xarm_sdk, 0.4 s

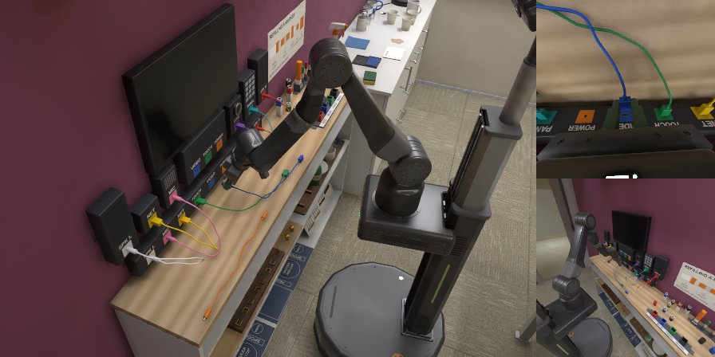R 631 78 81, 41 -5 -91, 11 99 -1, 19. Base. Camera 223 1120 1113, 18 -72 -67, -97 -25 0
arm.set_servo_cartesian([630.9, 77.6, 81.4, -179.5, 24.7, 173.7])
arm.set_gripper_position(144)
base.move(0.0, 0.0, 0.0)

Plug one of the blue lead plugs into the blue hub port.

arm.set_servo_cartesian([633.6, 75.6, 64.2, -179.6, 25.0, 170.2])
arm.set_gripper_position(0)
base.move(0.1, 0.2, 0.0)
